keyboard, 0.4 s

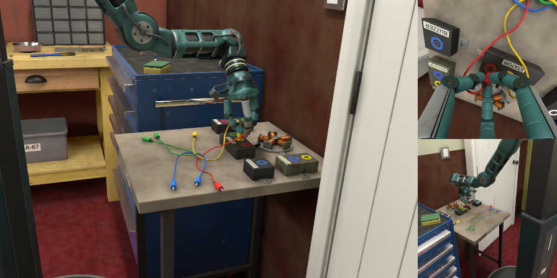R 115 366 1038, 19 98 -8, -15 10 98, 8, tips 0 -14 152, 10 6 151, -10 6 150. Base. Camera 1246, 1 36 93, 100 -3 0

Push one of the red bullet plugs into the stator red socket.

> d1 f3 w1 k2 l3 z5
